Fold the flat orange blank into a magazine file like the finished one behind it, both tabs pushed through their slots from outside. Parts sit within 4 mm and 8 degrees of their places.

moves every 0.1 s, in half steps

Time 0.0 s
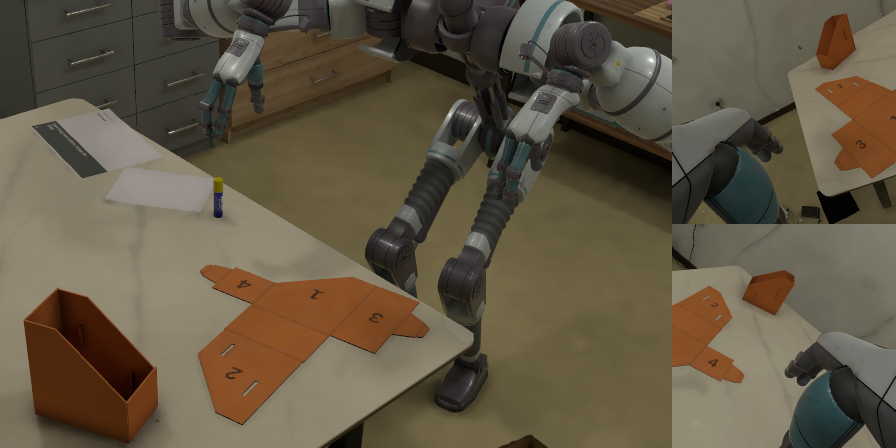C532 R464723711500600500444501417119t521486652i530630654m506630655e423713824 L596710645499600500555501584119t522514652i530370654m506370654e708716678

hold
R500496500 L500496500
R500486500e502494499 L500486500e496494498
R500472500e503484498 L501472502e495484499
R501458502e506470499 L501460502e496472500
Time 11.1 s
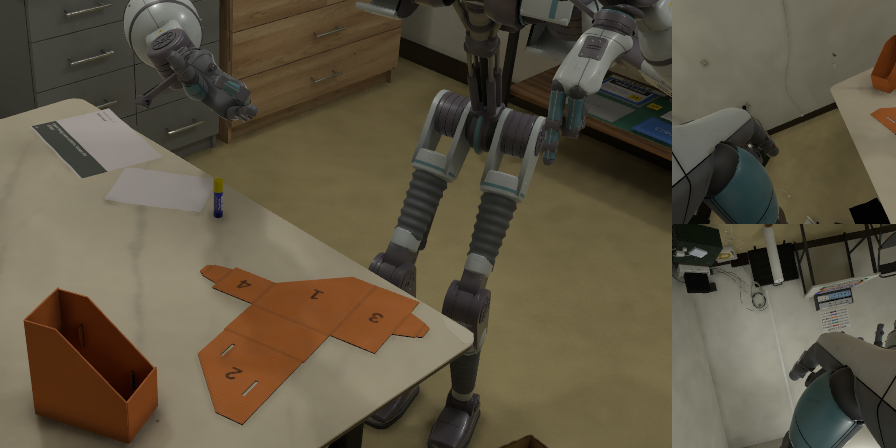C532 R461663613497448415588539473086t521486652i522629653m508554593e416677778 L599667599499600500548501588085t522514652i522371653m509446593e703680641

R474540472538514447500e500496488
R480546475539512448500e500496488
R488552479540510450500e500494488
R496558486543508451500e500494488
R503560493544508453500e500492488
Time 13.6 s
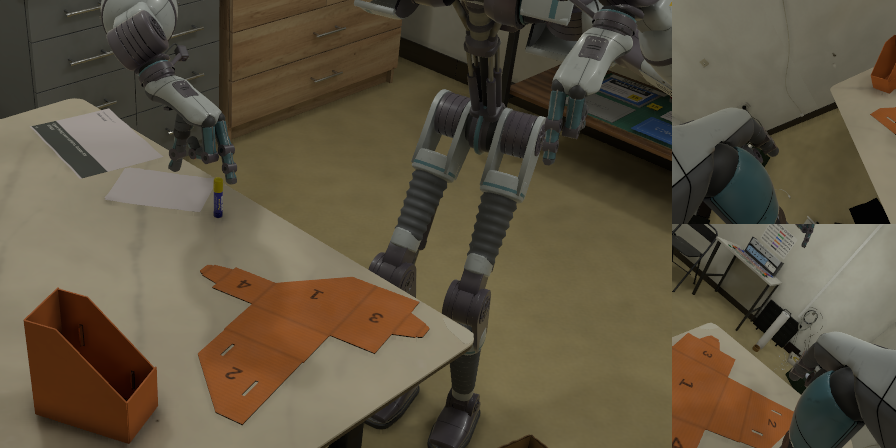C532 R454717646511597481576479439086t521486652i522629653m508554593e416671781 L599667599499600500548501588085t522514652i522371653m509446593e703680641

R502496520511498491500
R502494515508498493500
R501496509505498497500
R500498504503500498500
hold
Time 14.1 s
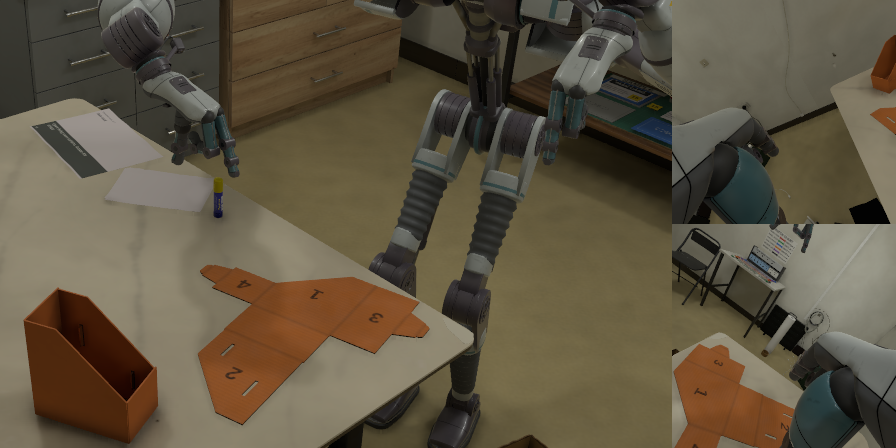C532 R455716650516598487576479438086t521486652i522629653m508554593e416671781 L599667599499600500548501588085t522514652i522371653m509446593e703680641

hold
hold
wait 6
R502512499t500503501i500498501 L480528505499514503500t500497501i500502501
R503524498t500502501i500495502e500500500 L459556509499530505500t500498501i500505502
R505534497t500504501 L448576510499538505500t500496501
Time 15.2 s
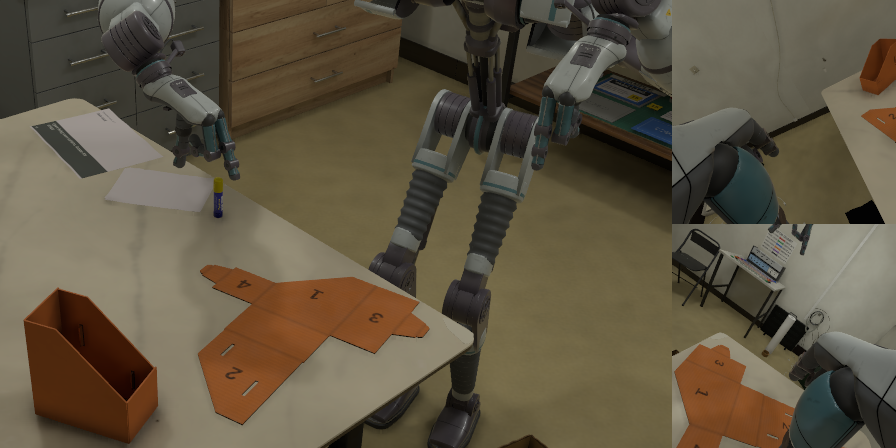C532 R455718650516598487576479438083t522488652i522628653m508554593e416671781 L595672600498600499556502583083t522512652i522372653m509446593e704683642

R502530496t500503501i500491502 L450574509499538505500i500508502
R503532498t500515503i500481503m500500497 L449574512499538505500t500485503i500519503m500500497
R503530498t500504500i500499500m501500500 L449572512500538507500t500496500i500501500m500499500
R503530498t500502500i500502499m500500501 L449574512500538507500t500497500i500498499m500500501
R503532498t500499498i500504498m500500502 L448576510500538507500t500501499i500496498
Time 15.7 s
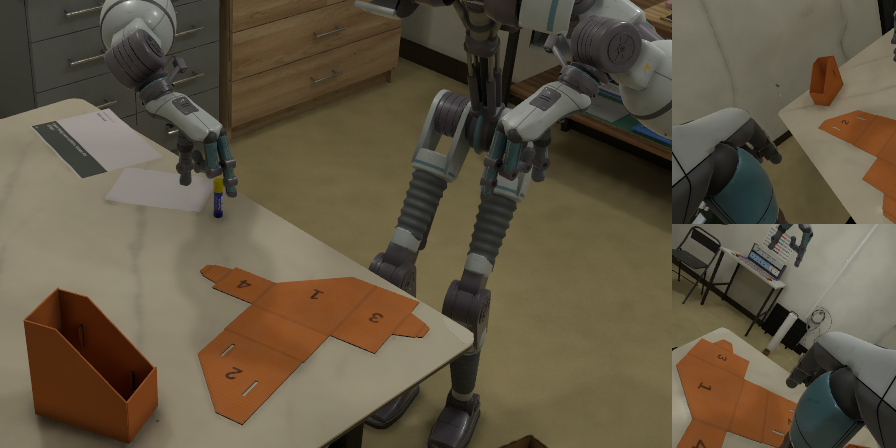C532 R456726649516598487576479438070t522496654i522618656m509554592e416674780 L582690603494600500580505559070t522503654i522381655m509445592e703693645

R505534497t500502499 L448576510498538508500t500497499
R505534497t500503499i500497499 L448576510498538508500i500503500
R503536498t499505500i499496500 L449576512499538505500t499496500i499504500
R503536498t500509501i500492501m500500499 L448578510499538505500t499494500i499505500
R503536498t500502500i500498500m501500500e501506495 L448578510499538505500i500504500
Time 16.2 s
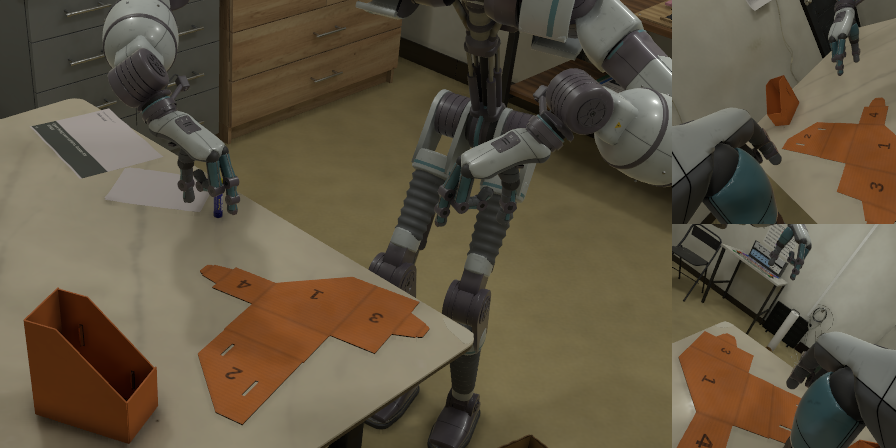C532 R457735648516598487576479438061t522502653i521612655m508554593e416677779 L568710606489599501595510529062t521498653i521387655m509446593e696706646

R505536497500498500500t500503500i500496500m501500500 L448580510499536505500t500495500i500504500
R505538497t500503500i500497500m500500501 L449580512499536505500t500495500i500504500
R506540499t500505500i500496500m499500500 L448582510499538505500t500495500i500504500
R503542498t500504500i500496500 L446584511499538505500t500496500i500504500
R503542498t500504500i500496500 L446586511499538505500t500496499i500504500
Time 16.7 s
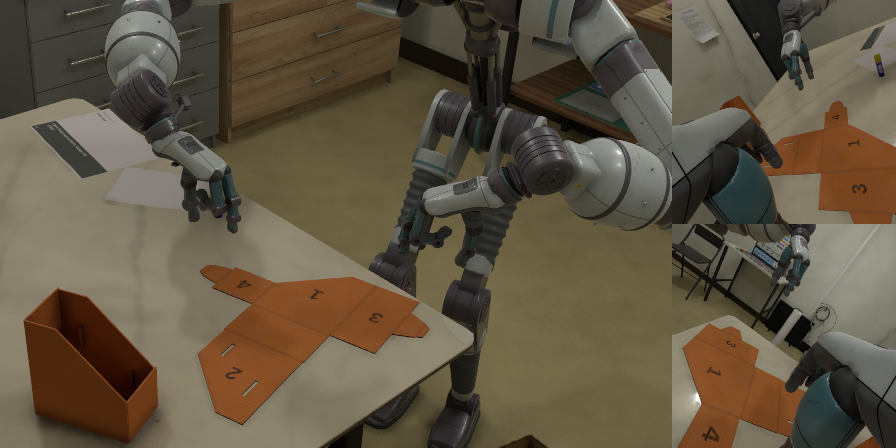C532 R458745648516598487576479439052t522508653i522607655m508554593e417681778 L555731608485599504599515496051t521491653i521393655m509446593e684720646

R505548497t500504500i500496497 L446590511499538505500t500496497i500504498
R505548497t500504498i500496495e503514493 L448592510499536505500t500495495i500504496
R505554497t500504496i501496492e504516491 L449594512499536505500t501495493i501505492
R505558497t500505493i501496492e505520490 L451596511499534505500i501505492
R507572496t500504493i501496492e508530486 L453598512499530505500t500499496i501504492
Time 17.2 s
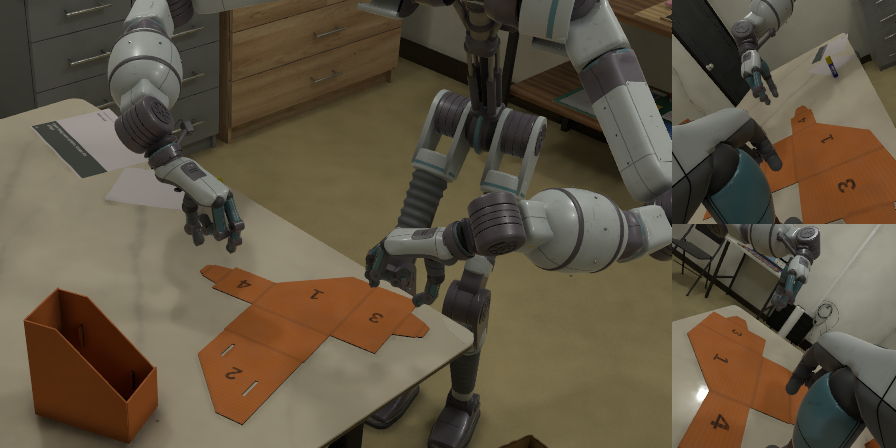C532 R460758647517598487576479439041t522515649i523599646m508554593e418686775 L542755611482598509592520465039t522483646i522402647m509446593e668732646

R509580495e510534485 L460598510498526504500t500496496i500503498
R507574496t501503493 L472580508499516503500t501490496i501507500m500500497
R505554497498500501500t500505498i500496500m500500499 L483556503498508501500t500499497i500500498m499500500
R504528500t500501498i500500499m501500500 L496528500t500499500i500502499m500500499
Rt500500498i500501500 L499510503t500495500i501506498m500500498
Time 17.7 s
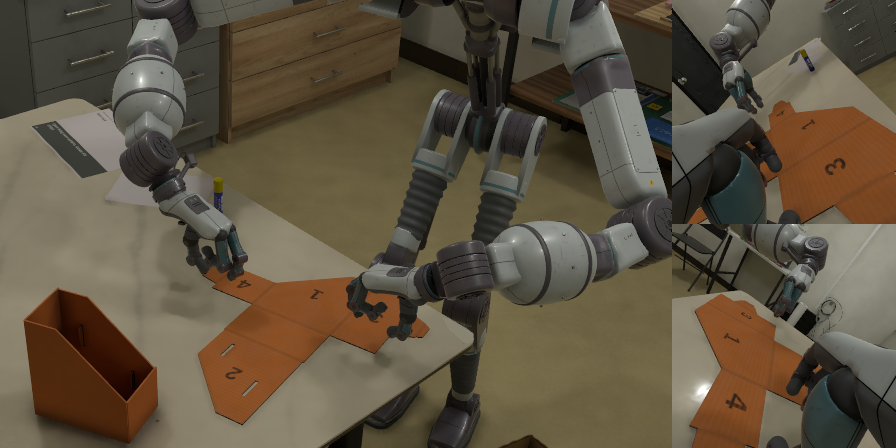C532 R461774646517598487576479439033t522521642i523594642m508554592e420693772 L535773613482598511586521453032t522478642i523406643m508446592e660738648

R500498500m500500501 Lt501502498i500498499m500500501
L500500500500500500500t501500499i500500499m500500501
R500504500 L499502498t500505498i499494499m500500502
R500518500 L496514498
R502534499 L493530497
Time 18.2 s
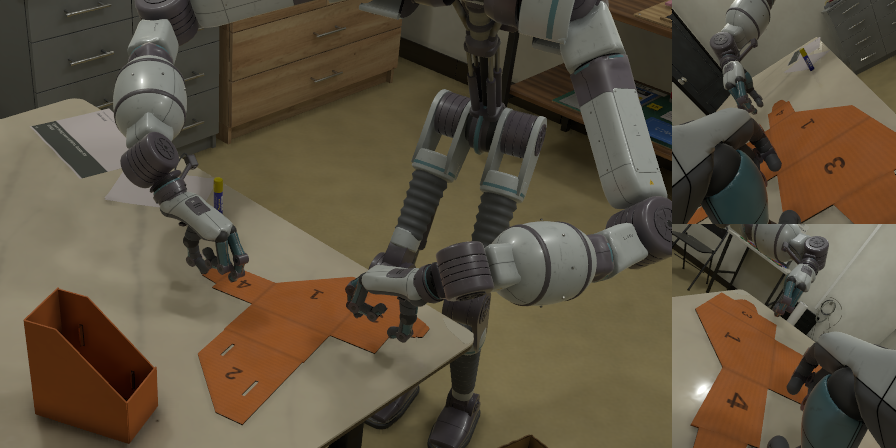C532 R461775646516598487576479439035t523520640i523596642m508554593e421694772 L535774612482598510586521453034t523479640i523405641m508446593e659739648

R502544499 L491538496t500501500i500499500
R503544498e505516490 L491538496
R502536499 L493530497
R502524499 L495522499
R502520499t500499501
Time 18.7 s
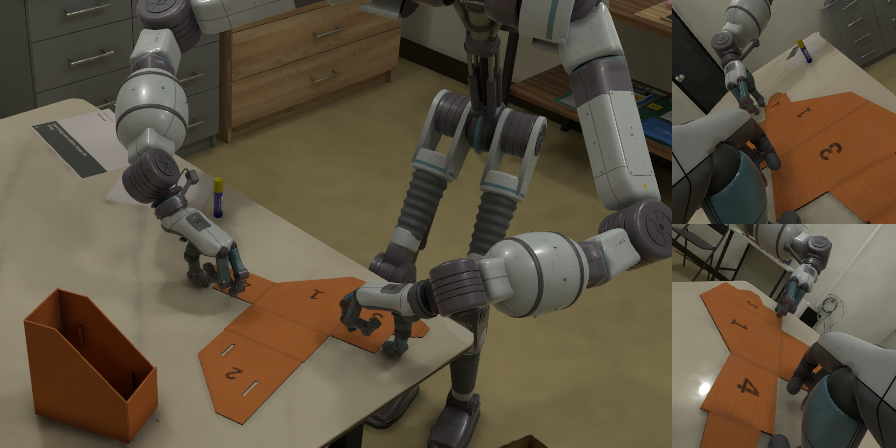C532 R462783646516598487576479439034t522521638i523596642m508554593e422697770 L533781612482598510586521453034t523479639i523404641m508446593e657741649

R502518499
Rt501498502 Lt500501501
Rt501497503
Rt501497503 L496510500t500502502
R506512499t501497503 L492508502
